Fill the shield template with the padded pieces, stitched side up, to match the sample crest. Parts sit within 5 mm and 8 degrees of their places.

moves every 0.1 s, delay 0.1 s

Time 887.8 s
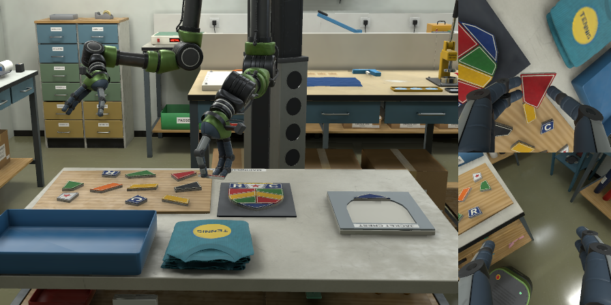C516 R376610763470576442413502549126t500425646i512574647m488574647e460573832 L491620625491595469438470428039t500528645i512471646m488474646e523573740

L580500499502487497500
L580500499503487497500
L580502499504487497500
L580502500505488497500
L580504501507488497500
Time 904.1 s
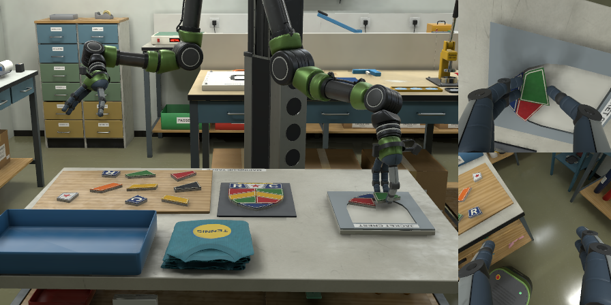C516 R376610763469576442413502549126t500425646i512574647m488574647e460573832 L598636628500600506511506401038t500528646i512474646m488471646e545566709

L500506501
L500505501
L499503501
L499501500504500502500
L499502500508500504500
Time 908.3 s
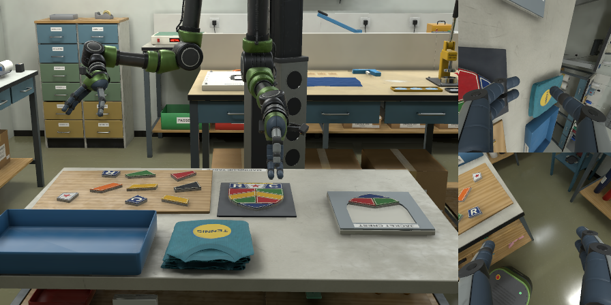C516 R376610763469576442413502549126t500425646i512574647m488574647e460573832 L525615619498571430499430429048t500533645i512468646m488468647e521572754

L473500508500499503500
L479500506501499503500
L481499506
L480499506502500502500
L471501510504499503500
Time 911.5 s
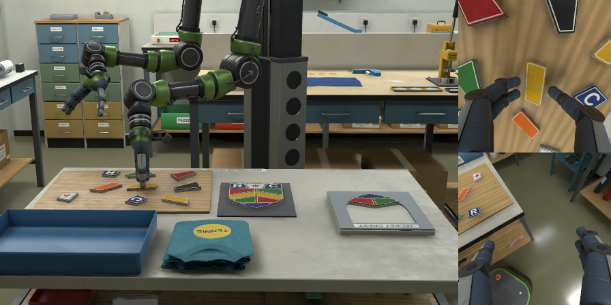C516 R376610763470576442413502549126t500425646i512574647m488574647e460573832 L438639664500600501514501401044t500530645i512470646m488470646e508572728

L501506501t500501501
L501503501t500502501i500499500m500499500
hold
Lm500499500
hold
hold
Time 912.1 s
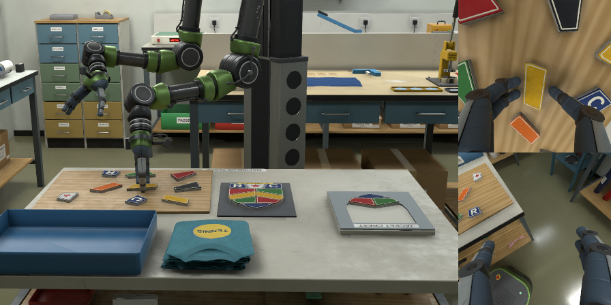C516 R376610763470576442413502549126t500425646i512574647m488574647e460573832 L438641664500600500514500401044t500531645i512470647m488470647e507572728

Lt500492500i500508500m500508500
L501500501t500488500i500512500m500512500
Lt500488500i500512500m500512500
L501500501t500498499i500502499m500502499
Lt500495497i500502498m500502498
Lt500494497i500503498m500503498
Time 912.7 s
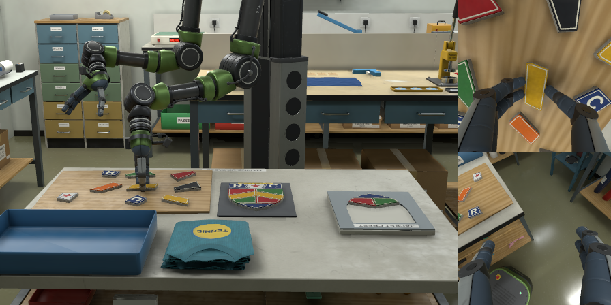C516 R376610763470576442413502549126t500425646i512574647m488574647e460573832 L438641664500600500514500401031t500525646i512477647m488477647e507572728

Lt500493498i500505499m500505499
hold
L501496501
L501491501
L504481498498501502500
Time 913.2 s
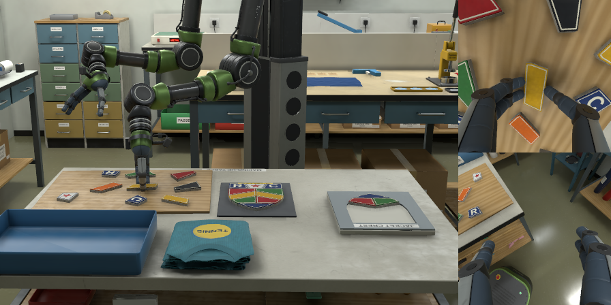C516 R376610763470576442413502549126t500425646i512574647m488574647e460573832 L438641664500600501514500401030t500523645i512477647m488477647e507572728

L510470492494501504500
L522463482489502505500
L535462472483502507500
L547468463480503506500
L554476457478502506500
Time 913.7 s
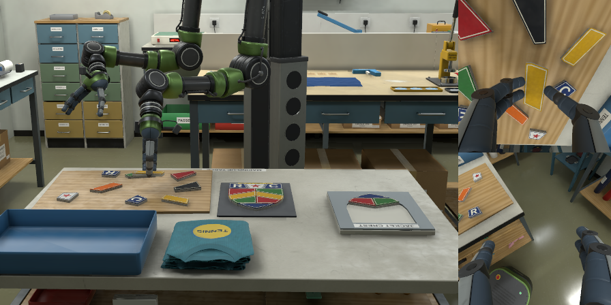C516 R376610763470576442413502549126t500425646i512574647m488574647e460573832 L446628657493599487512488401029t500523645i512477647m488477647e515573733

L559483453477501504500
L560488452477499502500
L562490453477499501500
L563490455478498500500
L565490458479498499500
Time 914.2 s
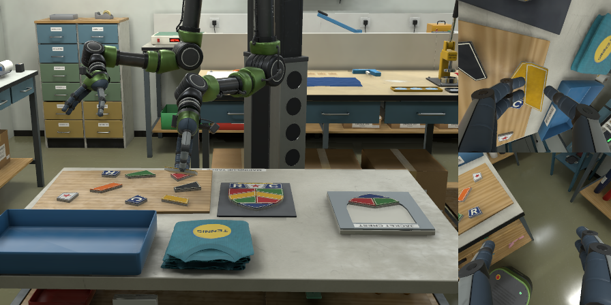C516 R376610763470576442413502549126t500425646i512574647m488574647e460573832 L471621636489589456512457411029t500523645i512477647m488477647e527573744

L566490460480498498500
L566491463482499497500
L565491465484499496500
L563492469488500495500
L560494473491500495500
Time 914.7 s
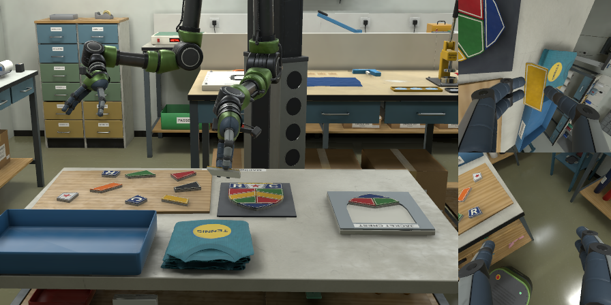C516 R376610763470576442413502549126t500425646i512574647m488574647e460573832 L499616619492574434512435425029t500523645i512477647m488477647e527572751

L558495477493501496500
L556496480495501496500
L549497484
L538499489500500497500
L528499493501500498500
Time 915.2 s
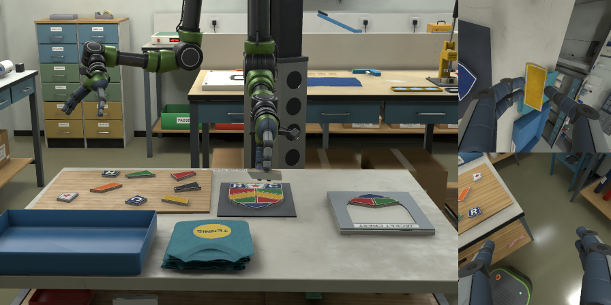C516 R376610763470576442413502549126t500425646i512574647m488574647e460573832 L522615610495569428507428431029t500523645i512477647m488477647e523573747

L523500495502500498500
L522500496502500498500
L527501495503499498500t500495499
L539502494505499498500
L549504493507499498500
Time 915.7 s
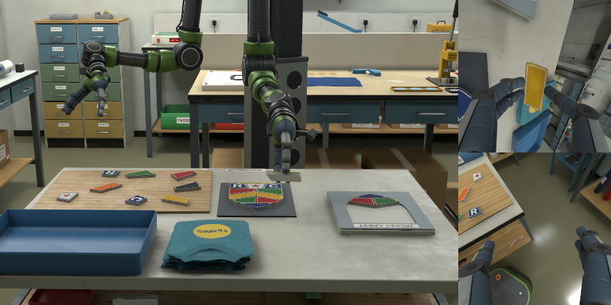C516 R376610763470576442413502549126t500425646i512574647m488574647e460573832 L533615607497571430505430429030t500524645i512477647m488477647e522573743

L557506495510498498500
L560508497513497498500
L564509500516496499500
L568510504519494500500
L573511508522492501500
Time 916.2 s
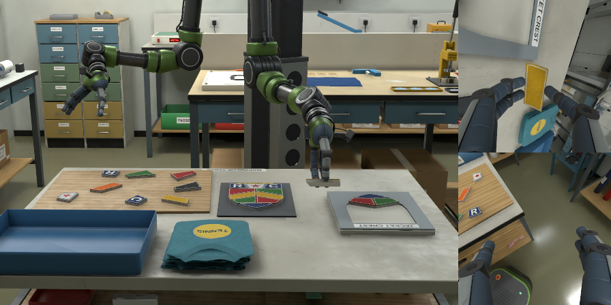C516 R376610763470576442413502549126t500425646i512574647m488574647e460573832 L558619605501583444506444418030t500524645i512477647m488477647e525573733

L574512512526490502500
L572513515529488503500
L565514517530486504500
L556516518530486505500
L546518517528487506500
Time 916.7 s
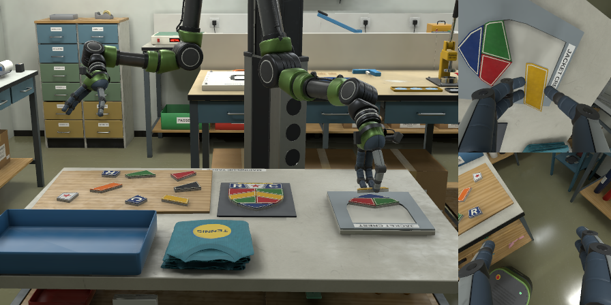C516 R376610763470576442413502549126t500425646i512574647m488574647e460573832 L588625611503598480522480405030t500524645i512477647m488477647e536569715

L535519515526488506500
L524519512521490506500
L513517508516493505500
L506513506510496503500
L502506503505498501500
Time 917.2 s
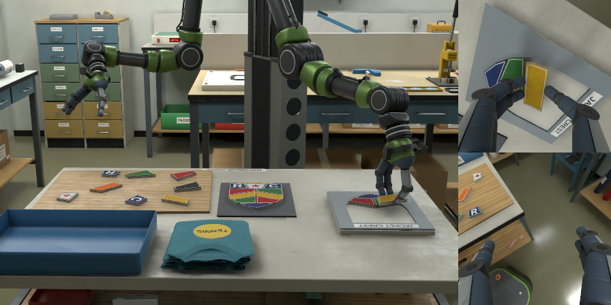C516 R376610763469576442413502549126t500425646i512574647m488574647e459573832 L600634617494599513537515408030t500524645i512477647m488477647e550560698

L500502502
hold
hold
hold
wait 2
L500499502
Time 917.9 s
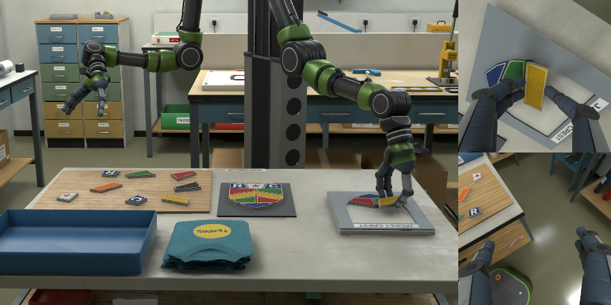C516 R376610763469576442413502549126t500425646i512574647m488574647e460573832 L600635618493598516538517409030t500524645i512477647m488477647e551558695

hold
hold
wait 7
L500500501
L500503501500499501500
L500505501
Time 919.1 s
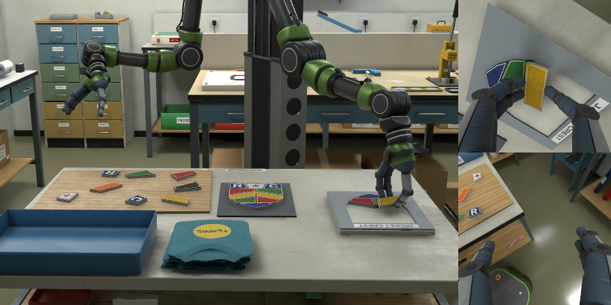C516 R376610763469576442413502549126t500425646i512574647m488574647e460573832 L600635618493598516538517409030t500524645i512477647m488477647e551558695

L501506501
L501506501499500500500
L501504502
hold
L500501504
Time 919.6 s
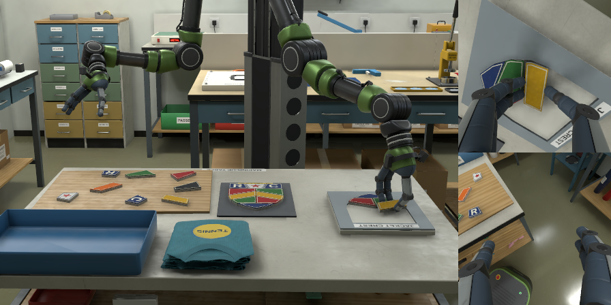C516 R376610763469576442413502549126t500425646i512574647m488574647e460573832 L600638618493598516538517409030t500524645i512477647m488477647e551558695

L500500504
hold
hold
L501500502
hold
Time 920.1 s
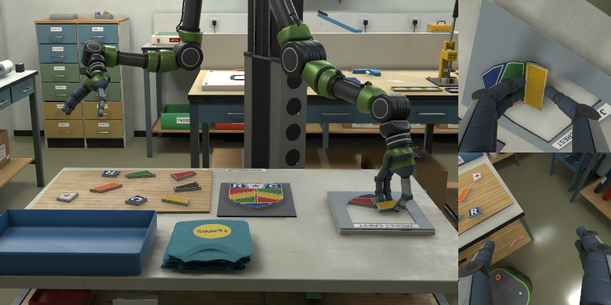C516 R376610763469576442413502549126t500425646i512574647m488574647e460573832 L600638619493599515538517409030t500524645i512477646m488477647e551558695

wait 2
Lt500497500i500503499m500503499
Lt500499500i500501500m500501500
Lt500501500i500499500m500499500
Lt500502499i500497500m500497500
Lt500503499i500496500m500496500
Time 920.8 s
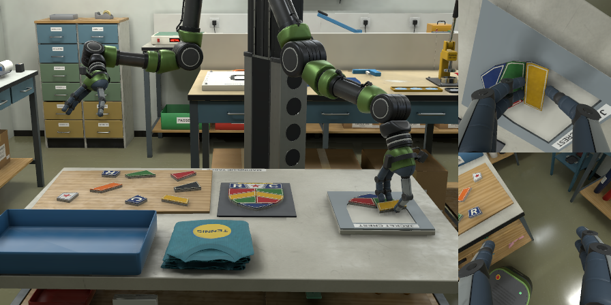C516 R376610763469576442413502549126t500425646i512574647m488574647e460573832 L600638619493599516538517409032t500526645i512477646m488477646e551558695

Lt500505500i500494500m500494500
Li500493500m500494500
hold
L500498501t500503501i500498500m500498500
L500493501t500503501
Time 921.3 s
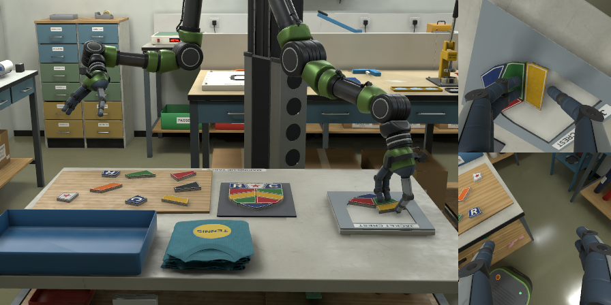C516 R376610763470576442413502549126t500425646i512574647m488574647e460573832 L600638619493599515538517409042t500529645i512469646m488470646e551558696

L499486501499500500500i500501500m500501500
L496479500495502497500t500501500
L488475501490505495500t500499500
L472472501484508492500
L455472503480511491500
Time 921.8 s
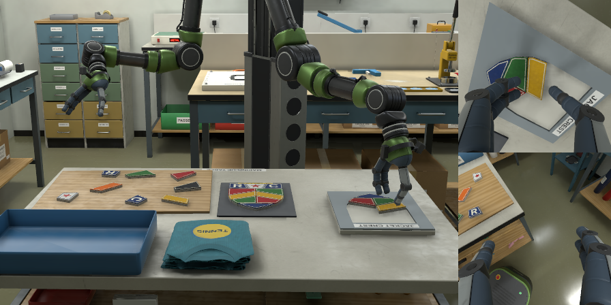C516 R376610763469576442413502549126t500425646i512574647m488574647e460573832 L598632618497600508536509407044t500531646i512470646m488470646e548561700

L439475504479513491500
L430480506481514492500
L425485507484514494500
L423489509487515495500
L423492510489515497500
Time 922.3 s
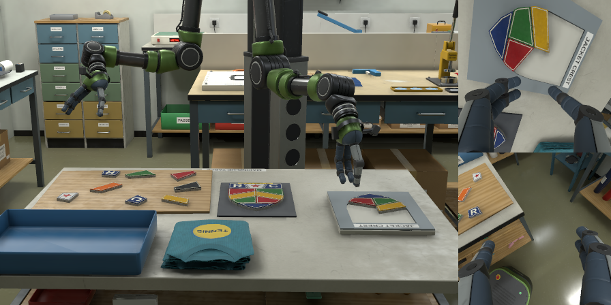C516 R376610763470576442413502549126t500425646i512574647m488574647e460573832 L571622619508598481517480404043t500531646i512470646m488470646e530572723

L423494511492516498500
L424496512494516500500
L424497512496517500500
L424498513498517501500
L424499513500518501500
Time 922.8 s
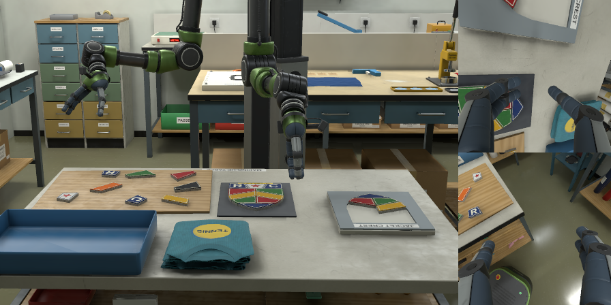C516 R376610763469576442413502549126t500425646i512574647m488574647e460573832 L538620623505595469493469405043t500531646i512470646m488470646e522573741

L425500512501519501500
L425501512503519501500
L425502513505519501500
L424503514506520500500
L424504514508520500500
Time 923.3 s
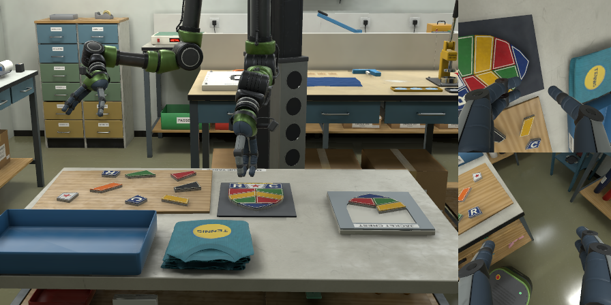C516 R376610763469576442413502549126t500425646i512574647m488574647e460573832 L505620628497596472467473410043t500531646i512470646m488470646e523573746

L425506515510520499500
L427510515512518498500
L432516516513517497500
L443522515513513496500
L457526513512509496500
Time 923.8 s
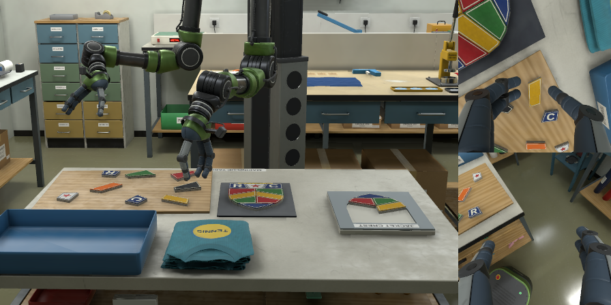C516 R376610763469576442413502549126t500425646i512574647m488574647e460573832 L473625635495599488443488419043t500531646i512470646m488470646e522573736

L472526509510505496500
L484522506507502497500
L493514503
L499506502501500499500
L501501501
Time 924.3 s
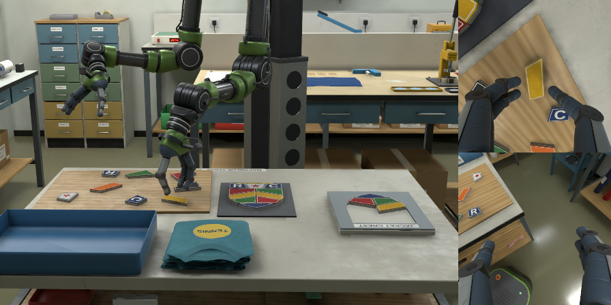C516 R376610763470576442413502549126t500425646i512574647m488574647e460573832 L463635638500600500438500422043t500531646i512470646m488470646e517573727

hold
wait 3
L500506500t500503500i500497500m500497500
L500513499500499501500
L500516499
L500514500
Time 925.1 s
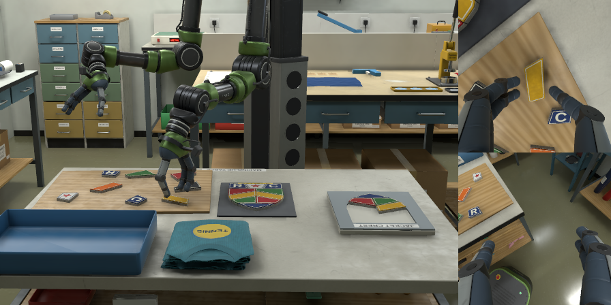C516 R376610763470576442413502549126t500425646i512574647m488574647e460573832 L463637638500600500438500422047t500532646i512468646m488469646e516572727

L500510500
L500506501
hold
L501500501
Lt500501500
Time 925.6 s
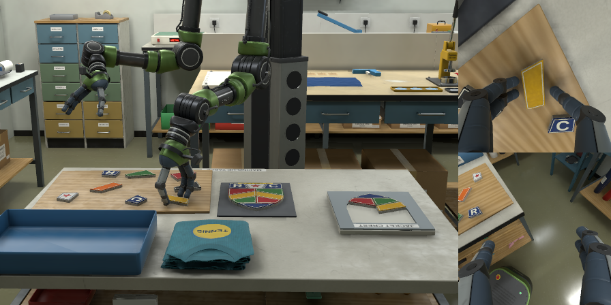C516 R376610763470576442413502549126t500425646i512574647m488574647e460573832 L463641638499600500439500421049t500533646i512467646m488468646e516572726

Lm500499500
hold
Lt500496500i500504501m500504501
Lt500488500i500511500m500512500
Lt500488500i500512500
Lt500489500i500512500m500512500
Lt500498499i500502499m500501499
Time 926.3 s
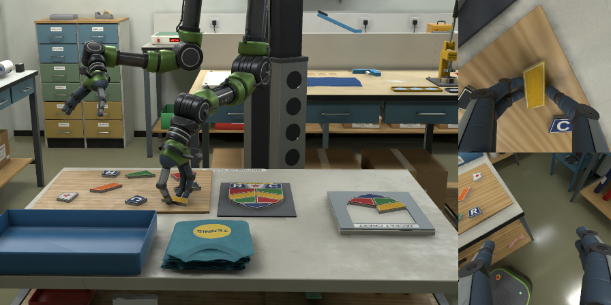C516 R376610763470576442413502549126t500425646i512574647m488574647e460573832 L463641638499600500439500421031t500525646i512475647m488477647e516572726

Lt500495498i500504499m500501499
Lt500494497i500504498m500502498
Lt500492498i500506499m500504499
L501499500t500493498
L501494500
L502487500499500500500
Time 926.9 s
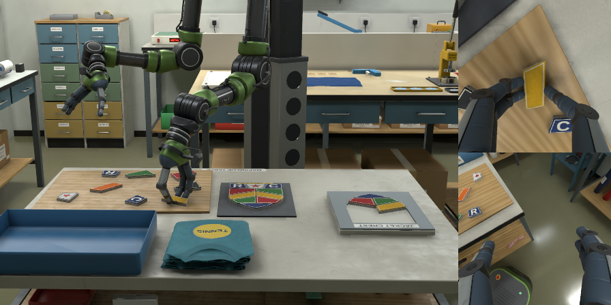C516 R376610763470576442413502549126t500425646i512574647m488574647e460573832 L463641638500600500439500421030t500523645i512475647m488478646e516572726

L510474498496501502500
L521464496492501503500
L538459490488501504500
L552460486485501504500
L565466483485500503500
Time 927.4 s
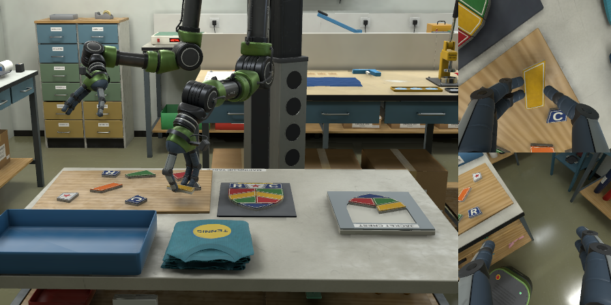C516 R376610763470576442413502549126t500425646i512574647m488574647e460573832 L469630636497600493438492422030t500523645i512475647m488477646e519573732

L573474483486498501500
L577483484489497499500i500507498m500505499
L579490486491496497500
L580495487494496496500
L581498487496496496500
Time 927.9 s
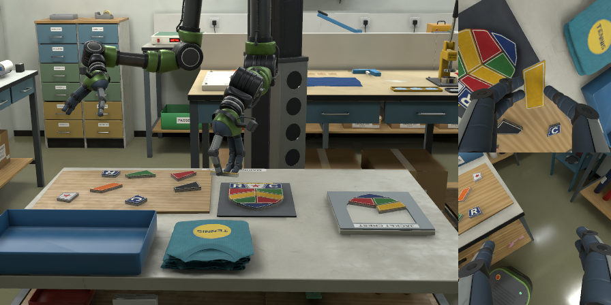C516 R376610763470576442413502549126t500425646i512574647m488574647e460573832 L499620628495596474440476424030t500523645i512475647m488478646e523573742

L581501487498496495500
L581503487500496495500
L581505487503497495500
L581505487505498495500
L581507488508499496500
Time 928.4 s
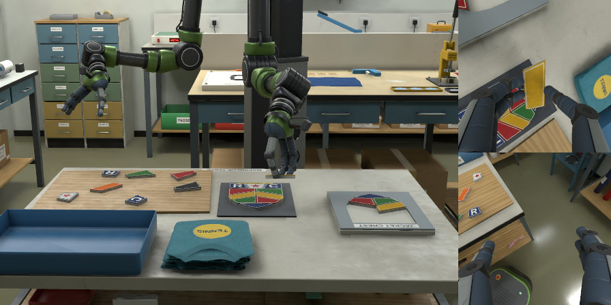C516 R376610763470576442413502549126t500425646i512574647m488574647e460573832 L534620623502596471443478421030t500523645i512475647m488478646e523573736

L580508490511499497500
L579513493515499498500
L575517495518500499500
L563523497519501500500
L547525499518502501500
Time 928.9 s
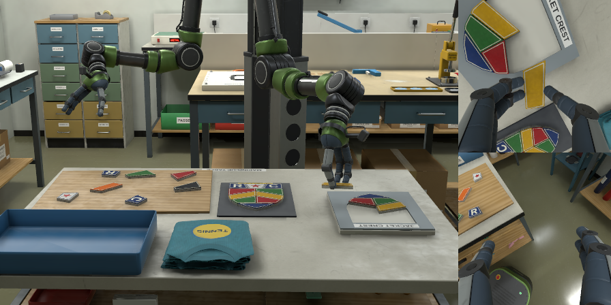C516 R376610763470576442413502549126t500425646i512574647m488574647e460573832 L568625619506599488443494418030t500523645i512475647m488478646e535570716

L527524500515502501500
L514520501511501501500
L504512501506501500500
hold
hold
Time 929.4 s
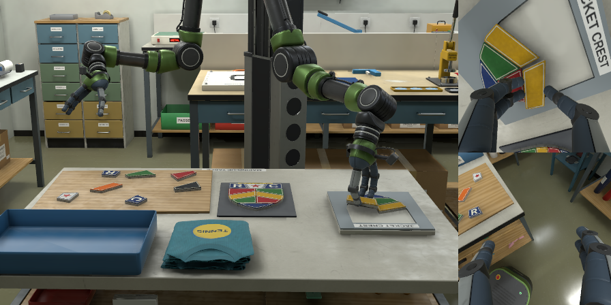C516 R376610763470576442413502549126t500425646i512574647m488574647e460573832 L581635618504599509441510420030t500523645i512475647m488478646e546562700

hold
hold
hold
hold
hold
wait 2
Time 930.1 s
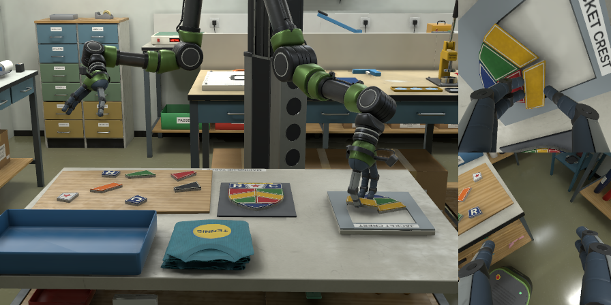C516 R376610763470576442413502549126t500425646i512574647m488574647e460573832 L581636618505599510441511420030t500523645i512475647m488478646e546562700

L501499502500499500500
L501499502498497500500
L501499502497494500500
L501500502496494500500
L500503502
L500504501
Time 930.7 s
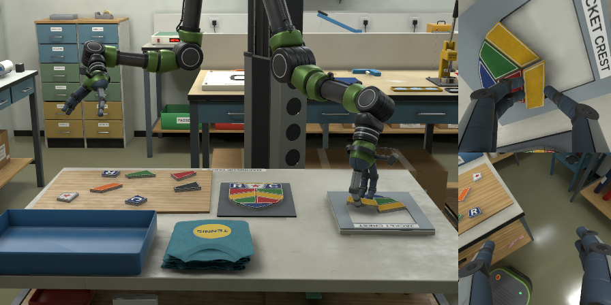C516 R376610763469576442413502549126t500425646i512574647m488574647e460573832 L581636619504600507446508416030t500523645i512475647m488478646e545563702

L501505501
L502504501
L503503501501500500500
L502502500504500498500
L500502500508500496500
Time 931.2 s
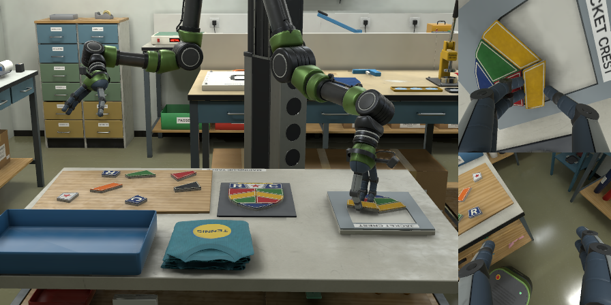C516 R376610763470576442413502549126t500425646i512574647m488574647e460573832 L582638618504600507446508416029t500523645i512476647m488478646e545563702

L499502501508500496500
L499501504
hold
Lt500495499i500508498m500504499
L500500503
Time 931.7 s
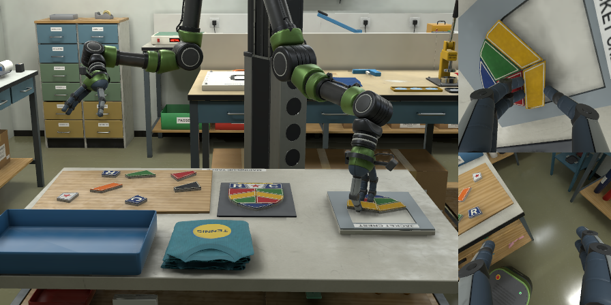C516 R376610763470576442413502549126t500425646i512574647m488574647e460573832 L582638619509599515447517417029t500523645i512476647m488478646e545562699

hold
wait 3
Lt500496499i500504499m500502500
Lt500499500i500501500m500501500
Lt500501500i500499500m500499500
Lt500503500i500497500m500497500
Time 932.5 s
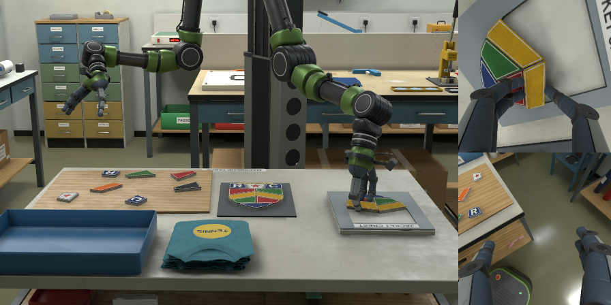C516 R376610763470576442413502549126t500425646i512574647m488574647e460573832 L582638619509599515447517417030t500524646i512476646m488478646e545562699

Lt500504500i500496500m500496500
Lt500506500i500495500m500493500
Lt500507500i500495500
Lt500507500i500498500
Lt500506500
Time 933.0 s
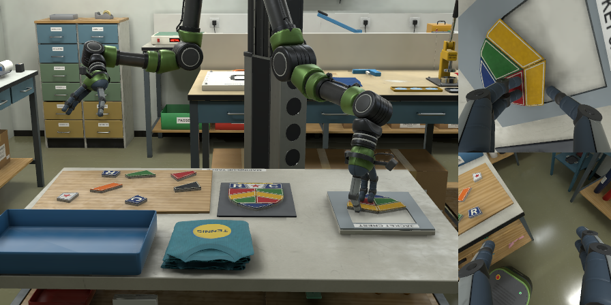C516 R376610763469576442413502549126t500425646i512574647m488574647e460573832 L582638619508599515447517417040t500528645i512470647m488472646e545562699

Lt500505500
L500498501t500505501
L500493501t500504501
L498485502498502500500
L494475503494507499500t500499500
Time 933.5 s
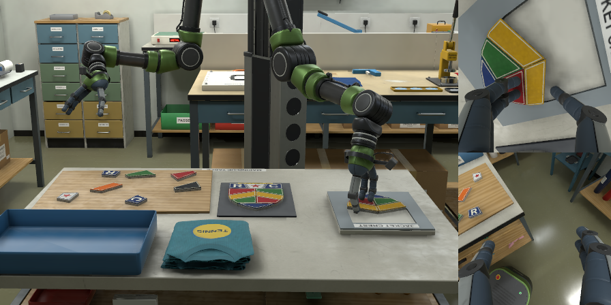C516 R376610763469576442413502549126t500425646i512574647m488574647e460573832 L582637619508599515447517417048t500535646i512469647m488470646e545562699

L485469507490514499500t500497500
L470468512486520499500
L456471517485524499500t500498500
L442477522485526499500
L434482525486528499500t500499500
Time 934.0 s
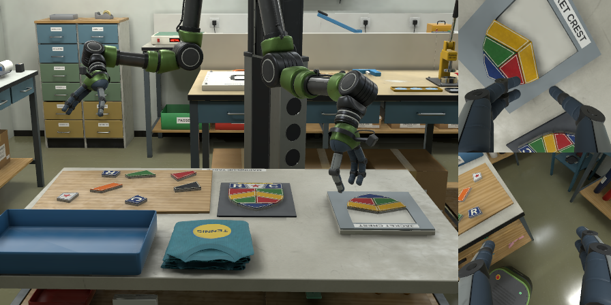C516 R376610763469576442413502549126t500425646i512574647m488574647e460573832 L571625622511599495428505431045t500532646i512469647m488470646e537568711

L429488528488528500500
L428491529490528500500
L427494531492527500500
L428496532493526500500
L428498533495526501500
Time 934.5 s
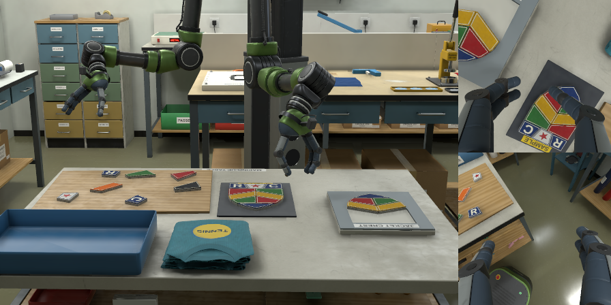C516 R376610763469576442413502549126t500425646i512574647m488574647e460573832 L540621634507597475406498465045t500531646i512469647m488470646e525573733

L429499533497526501500
L430499533498526501500
L430500534499526500500
L431500535500527500500
L431501536500527500500
